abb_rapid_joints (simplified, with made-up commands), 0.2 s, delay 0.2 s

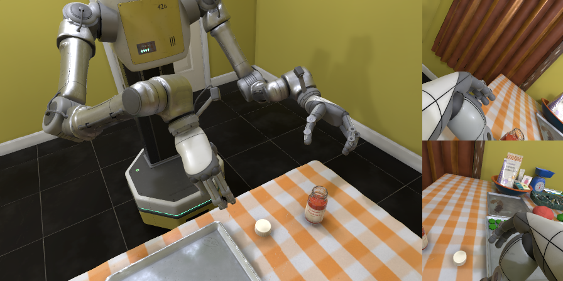R joints 57 31 -26 80 -147 81 -118, 787 -107 137, 13 33 -93, 93 -37 0, 63, tips 12 11 134, 26 90 136, 7 90 135, -11 43 71. L joints 30 16 -11 97 9 -47 93, 806 184 146, 60 -73 -33, -77 -64 1, 75, tips 11 -5 134, 25 -97 136, 6 -97 135, -11 -97 131. Torso joints 611. Camera 1152 -303 598, -71 34 -62, 48 87 -7
T_ROB_R: MoveAbsJ [57.3,31.2,-25.9,79.8,-147.5,80.7,-118.2], v10, fine, tool0;
T_ROB_R: g_MoveTo 62.6;
T_ROB_R: Set_thumb [12.2,11.4,134.0];
T_ROB_R: Set_index [25.7,90.2,135.6];
T_ROB_R: Set_middle [6.8,90.3,135.4];
T_ROB_R: Set_ring [-11.0,43.3,71.4];
T_ROB_L: MoveAbsJ [29.6,15.9,-11.2,96.8,8.6,-47.2,92.7], v10, fine, tool0;
T_ROB_L: g_MoveTo 75.4;
T_ROB_L: Set_thumb [11.1,-5.2,134.1];
T_ROB_L: Set_index [24.5,-96.9,135.6];
T_ROB_L: Set_middle [6.4,-96.7,135.3];
T_ROB_L: Set_ring [-11.2,-97.4,131.3];
Set_torso [610.9];

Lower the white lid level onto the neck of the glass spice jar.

T_ROB_R: MoveAbsJ [64.3,26.1,-36.3,61.3,-146.8,70.2,-120.5], v400, fine, tool0;
T_ROB_R: g_MoveTo 63.0;
T_ROB_R: Set_thumb [12.4,11.1,134.0];
T_ROB_R: Set_middle [6.7,90.3,135.4];
T_ROB_R: Set_ring [-11.2,43.4,71.4];
T_ROB_L: MoveAbsJ [31.4,13.5,-13.6,85.1,8.1,-37.2,91.4], v300, fine, tool0;
T_ROB_L: g_MoveTo 75.3;
T_ROB_L: Set_thumb [11.6,-4.9,134.1];
T_ROB_L: Set_index [24.8,-97.4,135.5];
T_ROB_L: Set_middle [6.4,-96.9,135.3];
T_ROB_L: Set_ring [-11.2,-97.2,131.3];
